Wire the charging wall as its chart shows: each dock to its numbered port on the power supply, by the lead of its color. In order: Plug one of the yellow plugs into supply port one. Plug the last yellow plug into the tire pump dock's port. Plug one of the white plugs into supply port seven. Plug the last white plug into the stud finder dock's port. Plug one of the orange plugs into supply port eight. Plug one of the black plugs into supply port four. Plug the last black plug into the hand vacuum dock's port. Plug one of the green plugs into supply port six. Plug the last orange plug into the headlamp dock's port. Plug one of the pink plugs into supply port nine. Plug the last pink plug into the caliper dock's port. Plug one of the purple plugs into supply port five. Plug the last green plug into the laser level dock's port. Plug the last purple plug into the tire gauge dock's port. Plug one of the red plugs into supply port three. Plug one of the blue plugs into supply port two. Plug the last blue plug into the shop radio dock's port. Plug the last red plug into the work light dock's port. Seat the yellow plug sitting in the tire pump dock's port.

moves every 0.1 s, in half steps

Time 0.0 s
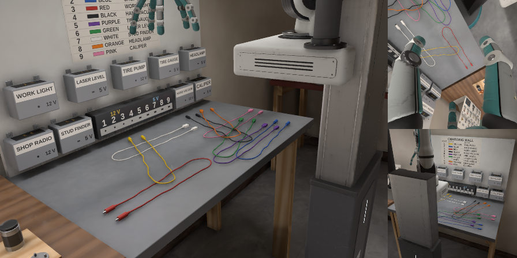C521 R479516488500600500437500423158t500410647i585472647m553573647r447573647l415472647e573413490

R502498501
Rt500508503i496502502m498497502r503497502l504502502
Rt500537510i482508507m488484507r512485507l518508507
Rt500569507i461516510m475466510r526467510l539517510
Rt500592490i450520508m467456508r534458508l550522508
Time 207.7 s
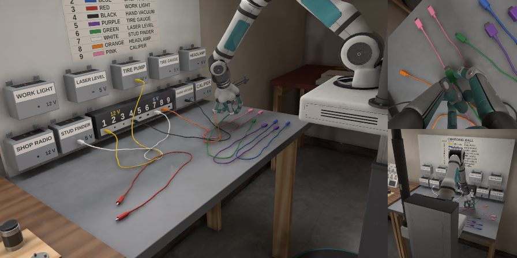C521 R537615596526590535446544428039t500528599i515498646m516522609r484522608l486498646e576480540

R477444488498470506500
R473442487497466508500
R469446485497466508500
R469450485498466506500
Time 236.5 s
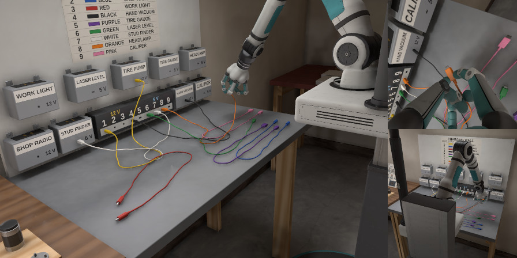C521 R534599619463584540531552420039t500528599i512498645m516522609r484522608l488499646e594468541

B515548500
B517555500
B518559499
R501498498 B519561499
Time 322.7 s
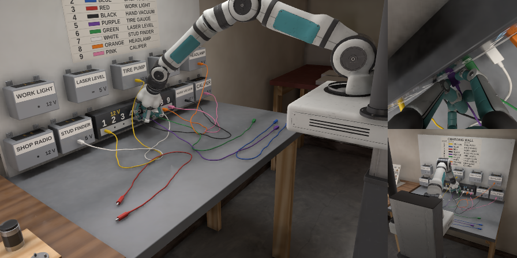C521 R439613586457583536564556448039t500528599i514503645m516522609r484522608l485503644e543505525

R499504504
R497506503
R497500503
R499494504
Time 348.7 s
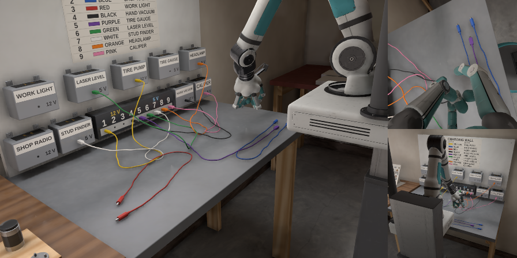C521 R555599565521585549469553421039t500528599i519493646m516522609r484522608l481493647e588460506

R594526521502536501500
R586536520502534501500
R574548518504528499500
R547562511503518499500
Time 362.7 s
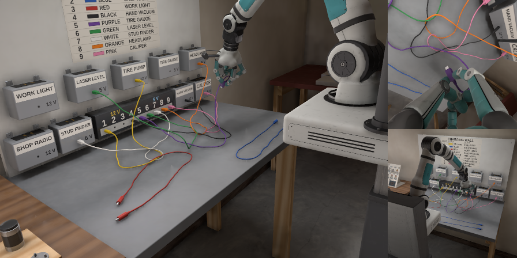C521 R528579586486594531571488569039t500528600i511498645m516522609r484522608l486498647e585462498

R480490515494532519500
R480492515494530519500
R480492515494530519500
R481492513494530519500
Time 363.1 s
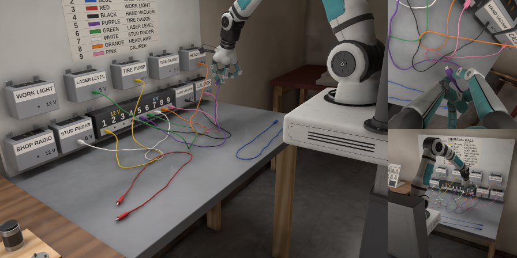C521 R523578590480593530586502550039t500528599i511498645m516522609r484522608l486498647e584463500

R480490515494530519500
R480490515492530518500
R480492515492530518500
R478492514492530518500
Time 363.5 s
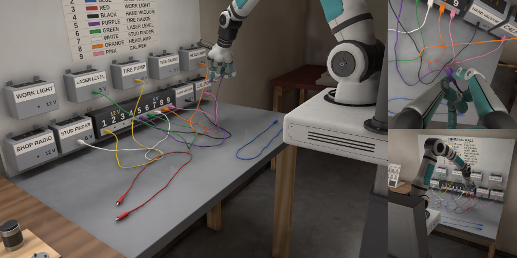C521 R518576593474592529594517528039t500528600i511498645m516522609r484522608l486498647e583464502

R478492514491528520500
R480490515491528520500
R481492513490530518500
R480490515490530518500
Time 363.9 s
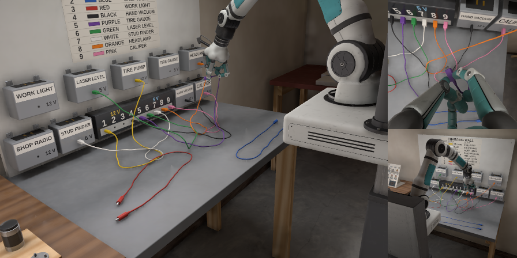C521 R513575596468590529595532505039t500528599i511498645m516522609r484522608l486498647e582466505

R478490514489528520500
R480490515489528520500
R480492515489528520500
R476492515487528519500
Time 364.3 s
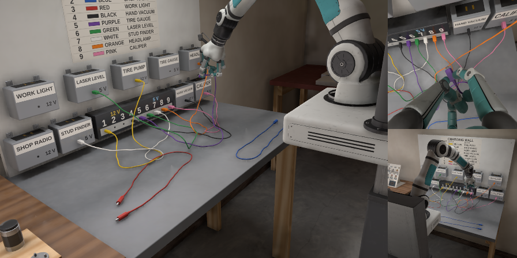C521 R507573600461588529587545481039t500528599i511498645m516522609r484522608l486498647e580467507

R473490518488528517500
R470492520488526517500
R464492526488526517500
R457492534488524517500
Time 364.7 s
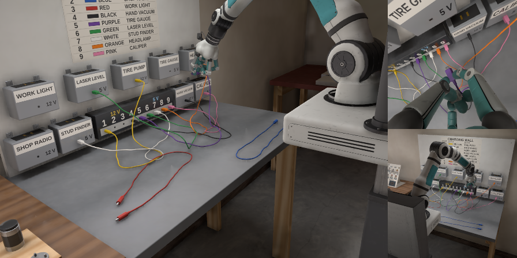C521 R499571605456585529575552459039t500528600i511498645m516522609r484522608l486498647e578471511

R446494543492516512500
R437498551496510507500
R437502551
R442504546
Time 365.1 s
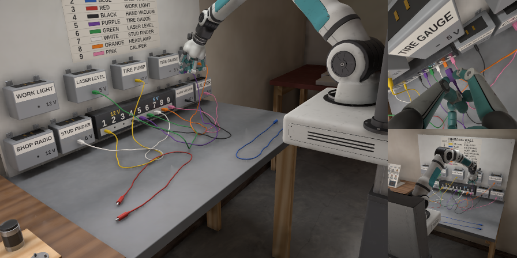C521 R485572616455584528570554452039t500528599i511498645m516522609r484522608l486498647e570480519

R456506538
R470508528
R485504514
hold
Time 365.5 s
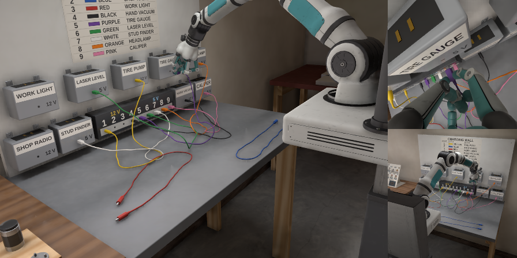C521 R479574621454584529570554453039t500528600i511498645m516522609r484522608l486498647e565488525

R501496498
hold
hold
hold
hold
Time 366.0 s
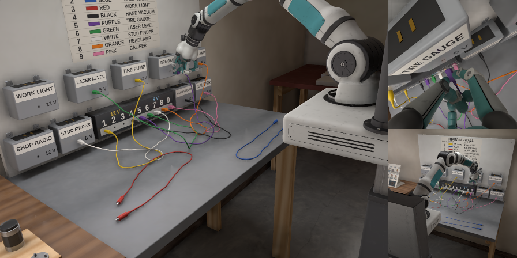C521 R479573621454584529570554453039t500528599i511498645m516522609r484522608l486498647e565488525

hold
hold
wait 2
R495494503504510501500
R490490505507518504500
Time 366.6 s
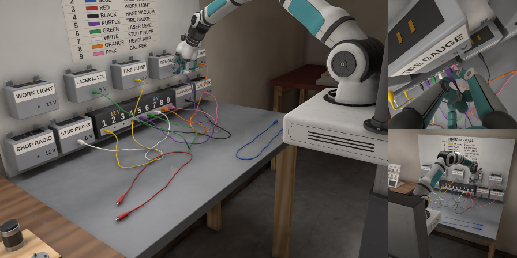C521 R479573622454584530569554452039t500528600i511498645m516522609r484522608l486498647e564488524

R489492503506512502500
R494496504
R496498507
R496498505
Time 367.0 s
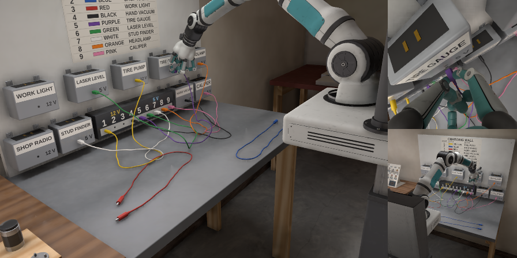C521 R476572623456582536565557449039t500528599i511498645m516522609r484522608l486498647e563489524

R497498503
R497498503
R497498503
R496498505
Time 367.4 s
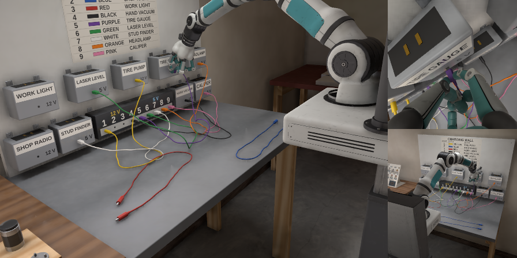C521 R475572624456582535565557449039t500528600i512500645m516522609r484522608l486500647e562490525

R494498504
R494498504
R494498504
R496498507
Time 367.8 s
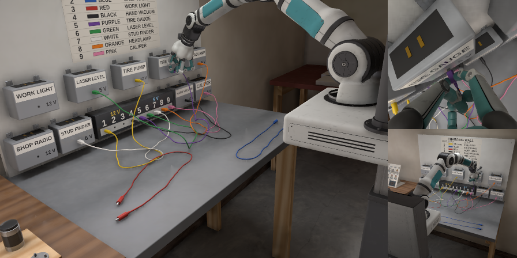C521 R474572625456583535565556449039t500528599i511502644m516522609r484522608l486502646e562491525

R496496505
R495494503
R495498503
R496504505
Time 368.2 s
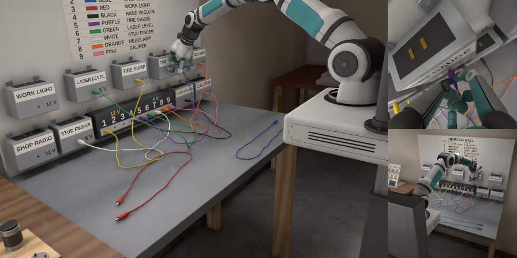C521 R474571625456583535565556449039t500528600i511503644m516522609r484522608l486503646e561492525

R496506505
R497506503
R500500500
R502492501
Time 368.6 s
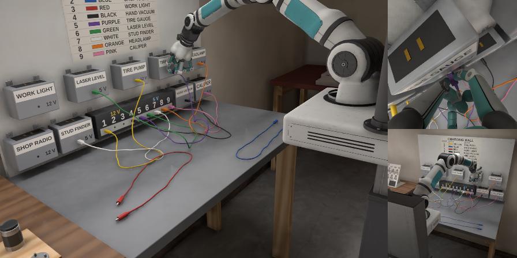C521 R473573625456583535565556449039t500528599i511501644m516522609r484522608l486501646e561492526

hold
hold
hold
hold
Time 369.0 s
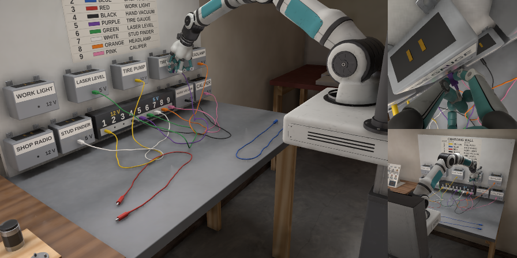C521 R473572625456583535565557449039t500528600i511501644m516522609r484522608l486501646e561492526

hold
hold
R499494502
R499492504
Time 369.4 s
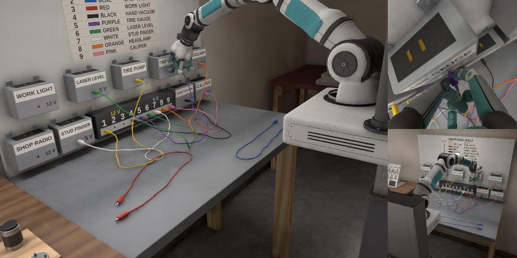C521 R473572626456583535565556449039t500528599i511501644m516522609r484522608l486501646e561492526

R501496504
R501502503
R501506503
R499506502
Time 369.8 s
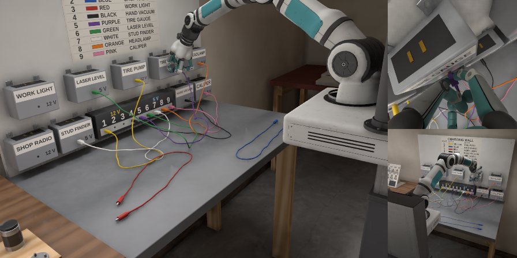C521 R473572626456583535565556449039t500528599i511501644m516522609r484522608l486501646e561493526

R499502502
R499496504
R501492504
R501492504
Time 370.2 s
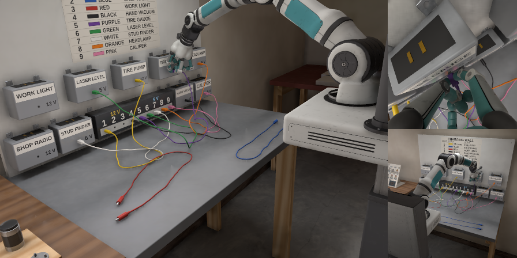C521 R473572626456583535565556449039t500528600i511501644m516522609r484522608l486502646e561493526

R499496504
R499502502
R499506502
R499508504
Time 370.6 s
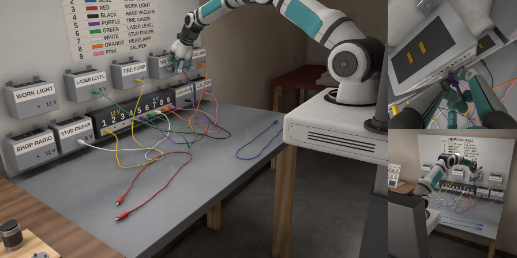C521 R473572626456583535565556449039t500528599i511501644m516522609r484522608l486502646e561493526

R499502504
R497496503
R497492501
R496492501
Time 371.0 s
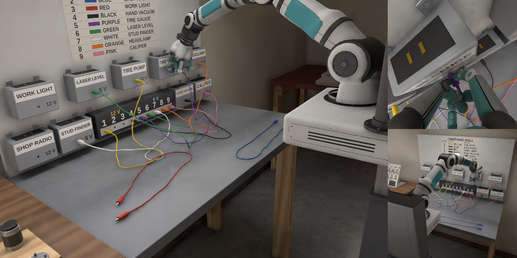C521 R473572626456583535565556449039t500528600i511501644m516522609r484522608l486503646e561493526

R497496501
R499502502
R499506504
R497508501
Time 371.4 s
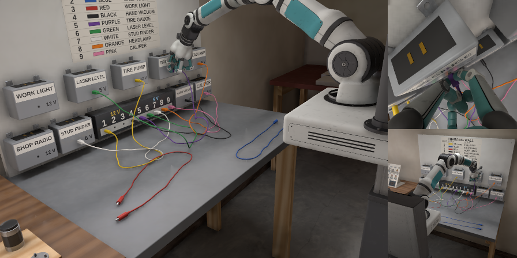C521 R473572626456583535565556449039t500528599i511501644m516522609r484522608l486503646e561494526

R497502503
R497494503
R499494504
hold
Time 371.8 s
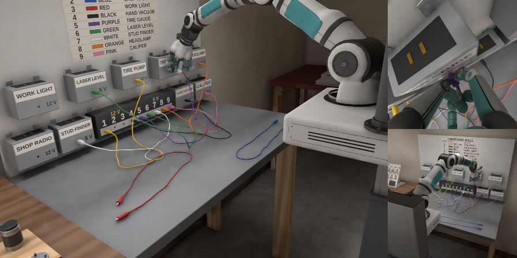C521 R473572626456583535565556449039t500528600i511502644m516522609r484522608l486503646e561494526

hold
hold
hold
hold
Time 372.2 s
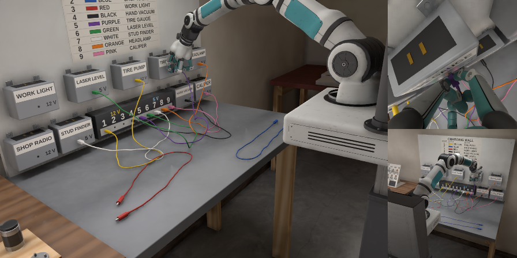C521 R473572626456583535565556449039t500528599i511502644m516522609r484522608l486503646e561494526

hold
R497496501
R496492501
R497496503
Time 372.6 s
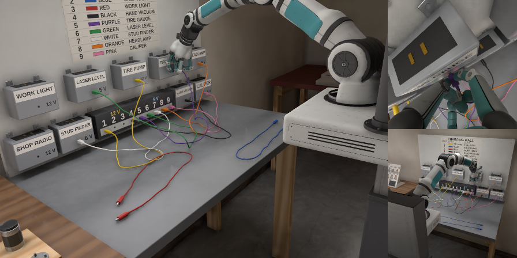C521 R473571626456583535565556449039t500528600i511502644m516522609r484522608l486503646e561494526

R499502504
R497506501
R497508501
R497502503
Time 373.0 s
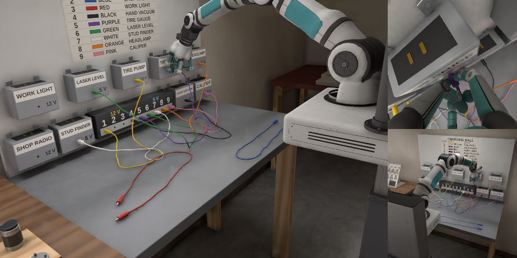C521 R473572626456583535565556449039t500528599i511502644m516522609r484522608l486503646e561494527

R498496506
R498492506
R499492504
R499496504
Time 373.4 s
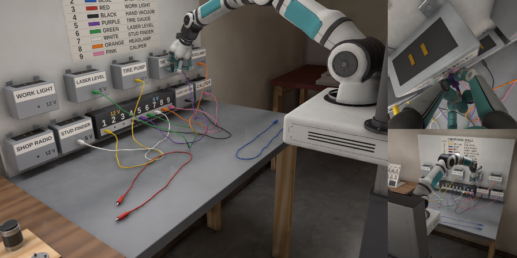C521 R472571626456583535565556449039t500528600i511503644m516522609r484522608l486503646e561494527

R499502504
R499506504
R499506504
R499502504
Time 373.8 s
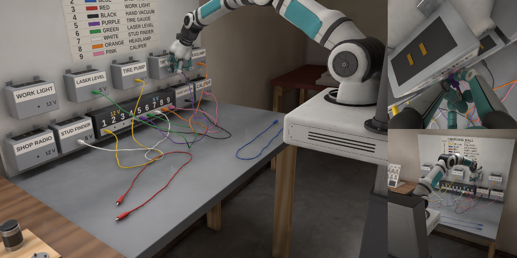C521 R472572626456583535565556449039t500528600i511503644m516522609r484522608l486504646e560494527

R497498503
hold
R497498503
hold
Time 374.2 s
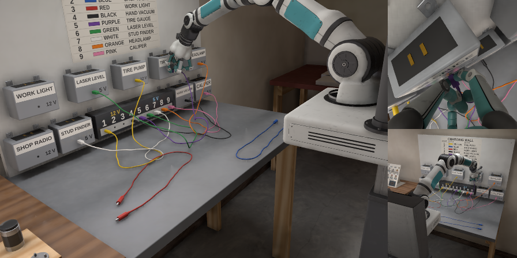C521 R472572627456583535565556449039t500528599i511503644m516522609r484522608l486504646e560494527

hold
hold
R497496503
R497492503
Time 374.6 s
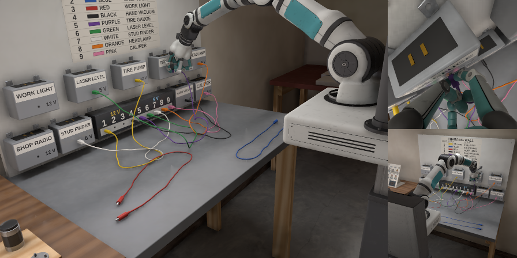C521 R472572627456583535565556449039t500528600i511503644m516522609r484522608l486504646e560494527

R497496503
R499502504
R499506504
R497508503
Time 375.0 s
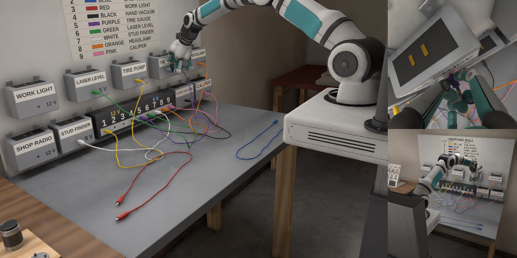C521 R472572627456583535565556449039t500528599i511503644m516522609r484522608l486504645e560495527

R497502503
R496496505
R498494506
R498494506
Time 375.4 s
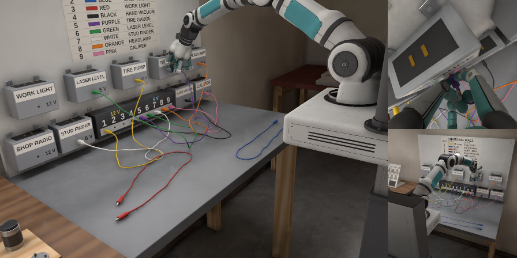C521 R472572627456583535565556449039t500528600i511503644m516522609r484522608l486504645e560495527

R498496506
R499502504
R499506504
R498506506
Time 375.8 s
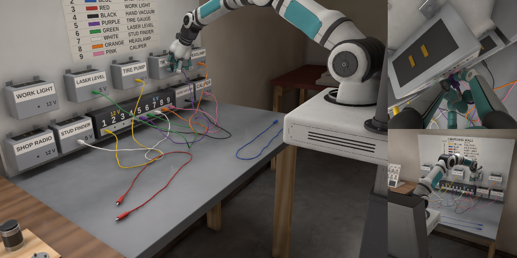C521 R472572627456583535565556449039t500528599i511503644m516522609r484522608l486504645e560495527

R498502506
R497498503
hold
hold
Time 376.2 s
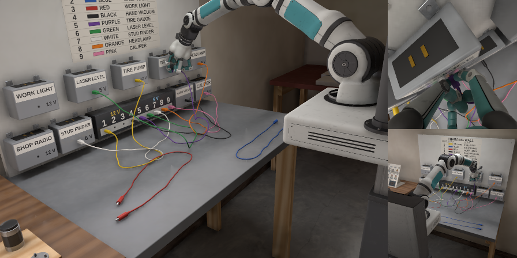C521 R472572627456583535565556449039t500528600i511503644m516522609r484522608l486504645e560495527

hold
hold
hold
hold
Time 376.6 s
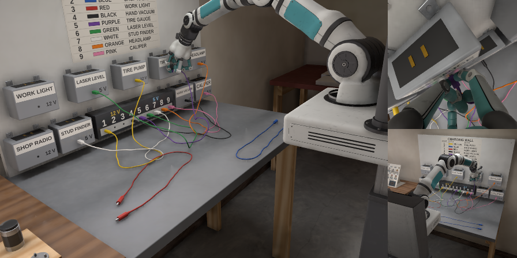C521 R472572627456583535565556449039t500528599i511503644m516522609r484522608l486504645e560495527

R497496503
R495494503
hold
R497502503
